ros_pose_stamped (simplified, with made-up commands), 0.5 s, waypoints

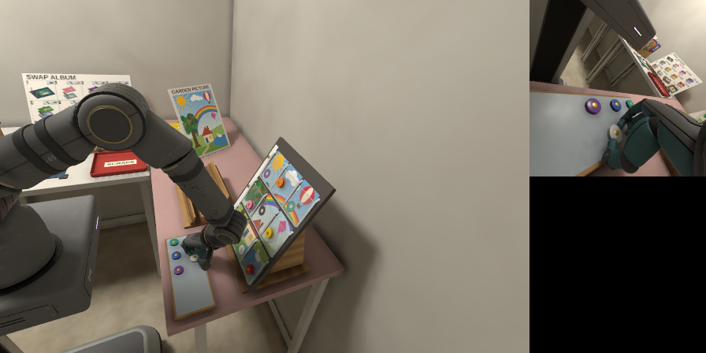R 395 13 10, -1 2 -100, -57 82 2, 11, tips 14 23 90, 14 55 92, 5 37 58. Base. Camera 333 -450 611, 39 73 -56, 91 -40 11
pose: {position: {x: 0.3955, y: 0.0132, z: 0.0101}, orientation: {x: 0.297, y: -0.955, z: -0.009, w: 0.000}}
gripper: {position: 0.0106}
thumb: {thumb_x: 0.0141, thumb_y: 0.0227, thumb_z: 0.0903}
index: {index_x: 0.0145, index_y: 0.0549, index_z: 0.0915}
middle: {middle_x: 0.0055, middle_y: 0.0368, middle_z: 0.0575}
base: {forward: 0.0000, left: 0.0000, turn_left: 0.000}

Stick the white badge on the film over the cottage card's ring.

pose: {position: {x: 0.3956, y: 0.0128, z: 0.0208}, orientation: {x: 0.298, y: -0.955, z: -0.009, w: 0.000}}
gripper: {position: 0.0098}
thumb: {thumb_x: 0.0142, thumb_y: 0.0221, thumb_z: 0.0899}
index: {index_x: 0.0145, index_y: 0.0523, index_z: 0.0906}
middle: {middle_x: 0.0055, middle_y: 0.0369, middle_z: 0.0567}
